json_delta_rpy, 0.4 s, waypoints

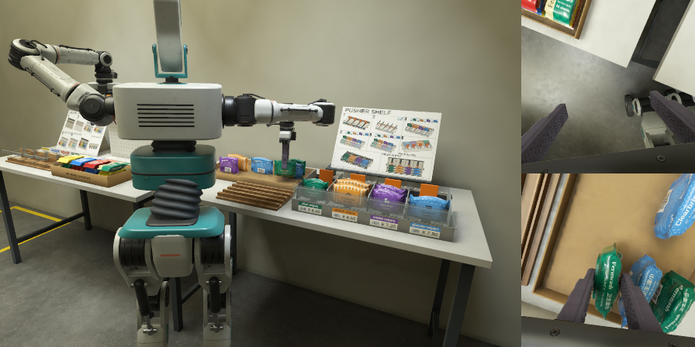R 431 -445 87, 0 0 -100, 96 -27 0, 40. L 396 332 292, 0 0 -100, 0 -100 0, 128. Base. Camera -1118 -205 531, 95 -8 -30, -7 -100 2

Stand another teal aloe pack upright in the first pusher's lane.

{"right": {"position": {"x": -15.5, "y": -4.6, "z": 100.5}, "grip": 0.30}, "left": {"position": {"x": 0.0, "y": 0.2, "z": 0.2}}, "base": {"forward": 0.0, "left": 0.1, "turn_left": 0.0}}
